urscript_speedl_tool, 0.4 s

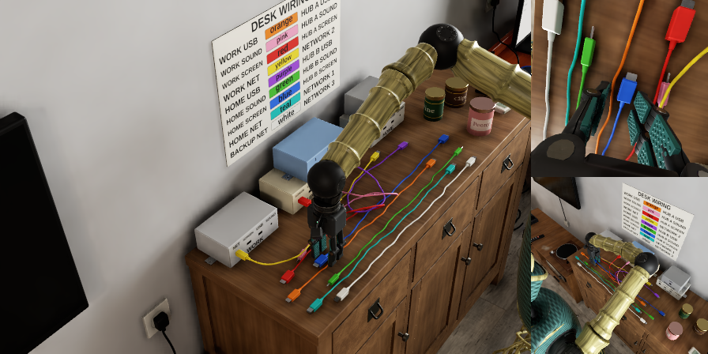R 80 1187 1200, 0 100 0, -77 0 64, 38. Camera 1211, -4 62 79, 100 6 0

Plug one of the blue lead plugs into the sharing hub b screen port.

speedl(in_tool([-0.001, 0.000, 0.001, 0.00, 0.00, 0.00]), a=5)
rq_move(255)
